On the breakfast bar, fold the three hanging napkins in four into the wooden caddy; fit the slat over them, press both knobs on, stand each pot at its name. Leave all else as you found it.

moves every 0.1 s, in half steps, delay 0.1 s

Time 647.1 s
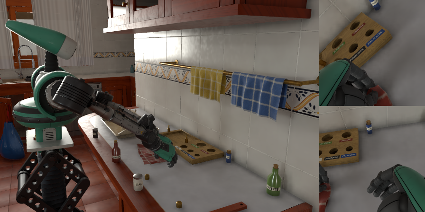C514 R505626525482576563598517507036t515521625i521572625m504573625r488573622l472576609e437540444 L508647569501600500405501469000t516452620i518440625m504445624r487447622l472445609e422582618

Lr500501500l500501500
L499504503m501508497r500501500
L499500503i501523490
L499492503500502500500r500501500l500501500
L498482501t502475486i499524490
L497472503497502499500t501476486i492522491m500506497r500501500l500501500
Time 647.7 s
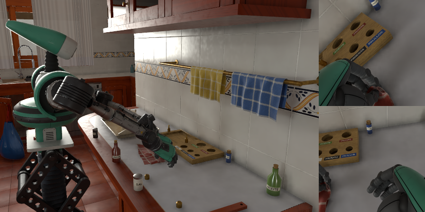C514 R505626526482576563598517507036t515521625i521572625m504573625r488573622l472576609e438540444 L508646569501600500405501469000t519450619i528442626m504449623r487448622l472446609e422582618

L495468504496502500500r500501500
L495464504493504498500i495524490r500502500l500501500
L493462505491506499500t502476486m501507497l500502500
L488458507487508500500e491486546
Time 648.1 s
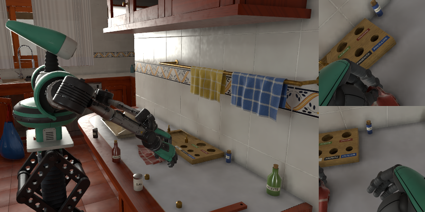C514 R505626525482576563598517507036t515521625i521572625m504573625r488573622l472576609e438540444 L507639569501600496404500471000t518449619i528442626m503449623r487450622l472447609e421580623

L483452511483512500500r500501500e489486555
L480452514481512501500e483490558
L478454515481512501500t503477485
L474460516484514502500
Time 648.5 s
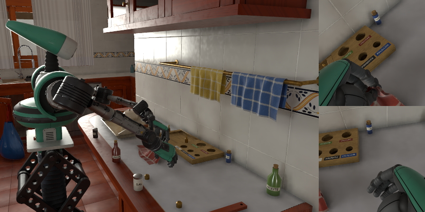C514 R505626526482576563598517507036t515521625i521572625m504573625r488573622l472576609e438540444 L503630571500599485402497479000t517448620i527441627m503448624r487451622l472449609e419578633

L471464515486514503500
L470466516486512503500
L468468516486512503500
L463470520486514503500
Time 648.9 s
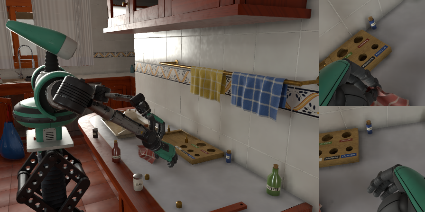C514 R505626525482576563598517507036t515521625i521572625m504573625r488573622l472576609e437540444 L497622574497597474401494488000t517448620i526441627m503448624r487451622l472449609e414578643

L462474518486514503500
L470480516491510503500i493524489
L480488510494506502500
hold
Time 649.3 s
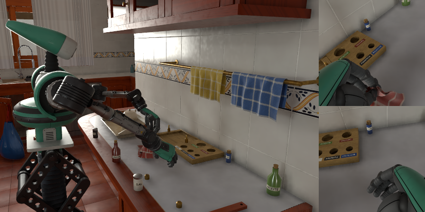C514 R505626526482576563598517507036t515521625i521572625m504573625r488573622l472576609e438540444 L490617577493594467400492497000t516448620i525441627m503448624r487451622l472449609e408578652

L498500501i496525489
hold
hold
Li498526488
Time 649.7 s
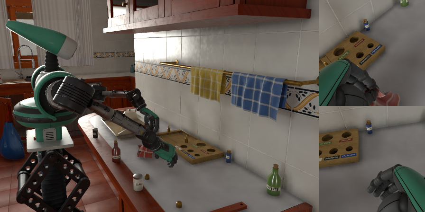C514 R505626525482576563598517507036t515521625i521572625m504573625r488573622l472576609e438540444 L489617577493594467400492498000t515447619i521440627m503448624r487451622l472449609e407578653

hold
hold
hold
Li495526489
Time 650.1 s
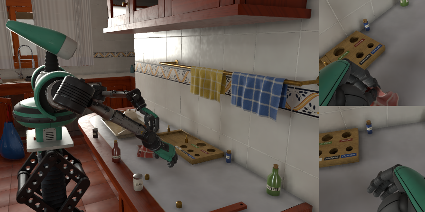C514 R505626526482576563598517507036t515521625i521572625m504573625r488573622l472576609e438540444 L489617577493594467400492498000t517447619i524440627m503448625r487451622l472449609e407578653

hold
hold
Li496526488
hold
R500500500503500501500 L500498500498502501500
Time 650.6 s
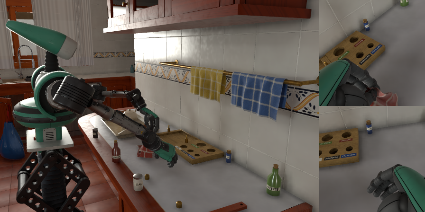C514 R505626526482576563598517507036t515521625i521572625m504573625r488573622l472576609e438540444 L489617577493594467400492498000t516447619i523440627m503448625r487451622l472449609e407578653

R501498502503498501500 L500496500
R501498504505494502500l500499500 L503490501500506500500
R500496506510488503500 L503484501500510500500
R501496508512484504500t500501500m500499500r500499500 L504480499500512500500e505484502
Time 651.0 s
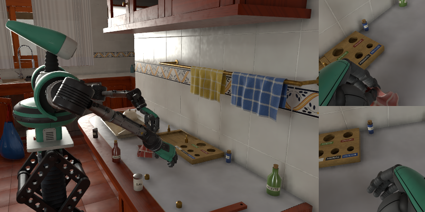C514 R505626526480574564598518510036t515521625i521572625m504573625r488573622l472575609e437542444 L489616577492594466400491500000t517447619i524440627m503448625r487451622l472449609e407578653

R502494510512482504500 L504480499500512500500
R500494511512482504500 L504482499500512500500
R500494511512484504500 L503482501500512500500
R500496511512484504500i500499500l500499500 L503480501500512500500
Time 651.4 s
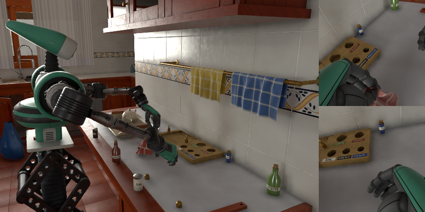C514 R505625528470568567595519523035t515521625i521572625m504572625r488572622l472575609e437549443 L490613577489594467401491509000t517447619i524441627m503448625r487451622l472449609e408575653

R502496510514482503500 L502480499500512500500
R502494510514482503500t500501500m500499500 L504482499500512500500
R502494510512484504500 L504480499500514500500
R502494510512484504500r500499500 L504480499500514500500
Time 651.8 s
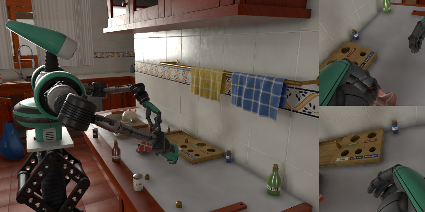C514 R504624530460560569591519537034t515522625i521571625m504572625r488572621l472574609e440554444 L490609577486594468402491517000t517447619i524441627m503448625r487451622l472449609e409573652

R502496510512484504500 L504480499500512500500
R500496513512484504500i500499500 L503482501500512500500
R500496513512484504500 L502480499500512500500
R502494510512484504500t500501500l501499500 L504480499500512500500
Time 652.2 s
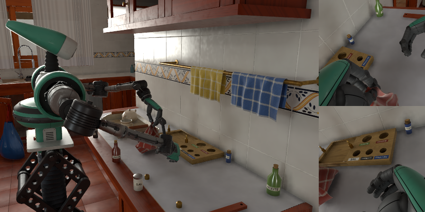C514 R504622533450553569586517549033t515522625i521571625m504571625r488571621l472574609e443559446 L491605577483594470404491526000t517447619i524441627m503448625r487451622l472449609e411572651

R502494510512484504500 L504480499500512500500
R500496511512482504500m500499500r500499500 L502482499500512500500
R500496513512482504500 L502482499500514500500
R502496510510486503500 L503484501500512500500
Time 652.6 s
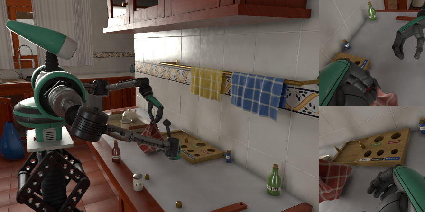C514 R504621535441545566578515560032t515523625i521570625m504571625r488571621l473573609e447564450 L492601577480594472407491534000t517447619i524441627m503448625r487451622l472449609e412570650

R500496506507492502500 L503488501500508500500
R499498503504494500500
L499496498
L500498500
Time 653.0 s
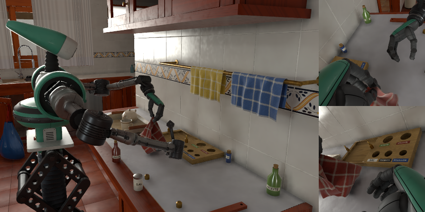C514 R504620536435541564573512567032t515523625i521570625m504570625r488570621l473573609e449568452 L492599577478594473409491540000t517447619i524441627m503448625r487451622l472449609e413569649

hold
hold
hold
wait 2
R502496512503500503500
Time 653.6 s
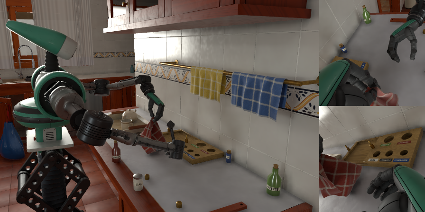C514 R504620536435541564573512567032t515523625i521570625m504570625r488570621l473573609e449568452 L492598577478594473409491540000t517447619i524441627m503448625r487451622l472449609e414569648

R505492526509498507500
R505486547519494512500
R502484563527492516500e522554541
R492490571530492517500e515568546
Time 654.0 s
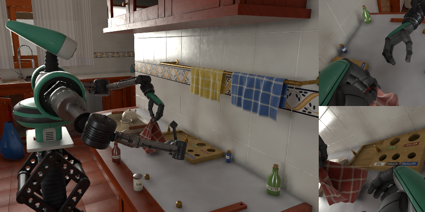C514 R505618543431530565570510570032t515523625i521570625m504570625r488570621l473573609e452572456 L492598577479594473409491540000t517447619i524441627m503448625r487451622l472449609e413569648

R480498567528492517500e503572544
R465500562527492516500e495570538
R457502557526492514500e487564533
R462502542519494510500e485548523
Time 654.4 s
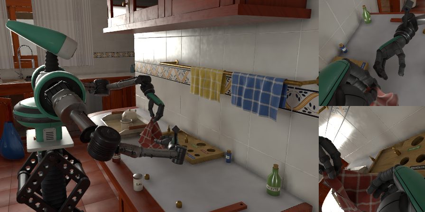C514 R500616557424509565565503576032t515523625i521570625m504570625r488570621l473573609e453586465 L492599577478594473409491540000t517447619i524441627m503448625r487451622l472449609e413569648

R473502525511496507500e488530513
R487500511506498504500
R495500504
hold
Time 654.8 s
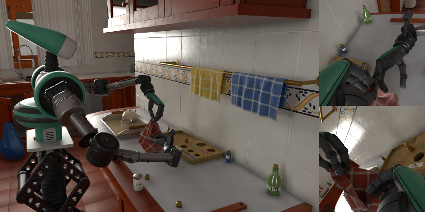C514 R495616561422500563563500578032t515523625i521570625m504570625r488570621l473573609e451594468 L492598577478594473409491540000t517447619i524441627m503448625r487451622l472449609e413569648

hold
R494500502t500501500l500499500
R488500509r500499500e493508498
R480498516t500506499i500497500m500499500l500499500e487514499
R472498523t499502500i500498500m500498500r500498500l500498500e481520501
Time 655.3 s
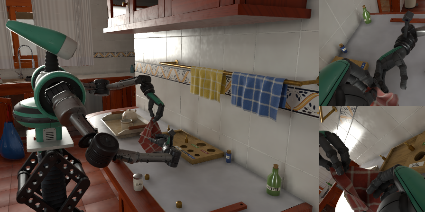C514 R494617562422500563563500578031t516524625i521570625m504570625r488570621l473572609e450594468 L492598577478594473409491540000t517447619i524441627m503448625r487451622l472449609e413569648

R469498525t500505499i500498500m500499500e478520499
R469500525t500499500m500499500e479522501
R477500519t500499500e484518502
R485500512e490512502
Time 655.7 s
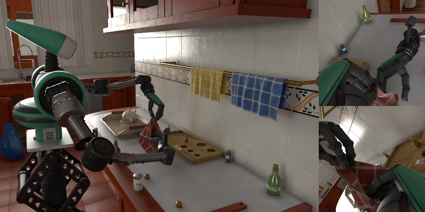C514 R488616567422500563563500578025t515528624i521568625m504568625r488568621l473571609e446598468 L492598577479594473409491540000t517447619i524441627m503448625r487451622l472449609e413569648

Re494506500
hold
hold
hold
